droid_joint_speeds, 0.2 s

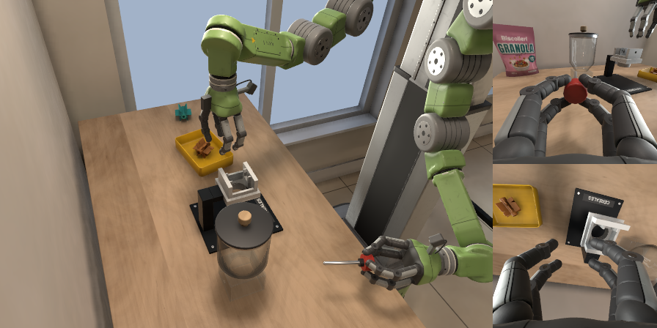R joints -20 20 47 47 124 145 41, 575 -10 980, 2 3 -100, -21 98 3, 47, tips 18 -32 147, 18 31 147, -18 30 147, -18 -30 146. L joints 74 -20 25 63 -131 116 120, 389 363 869, 93 -36 0, -36 -93 0, 10, tips 20 13 145, 18 -13 146, -18 -10 145, -18 12 145. Torso joints 751. Base. Camera 848 670 1559, -34 -67 -66, -91 41 5

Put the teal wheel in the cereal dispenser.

[0.44, -0.31, 0.25, 0.05, 0.12, -0.13, -0.98, 0.61, 0.000, 0.000, 0.000, 0.000, -0.007, 0.001, 0.000, -0.006, 0.001, 0.000, 0.000, 0.000, 0.00, 0.00, 0.00, -0.01, 0.00, 0.00, 0.00, 1.00, 0.000, 0.000, 0.000, 0.000, 0.000, 0.000, 0.000, 0.000, 0.000, 0.000, 0.000, 0.000, 0.000, 0.000, 0.000, 0.00]
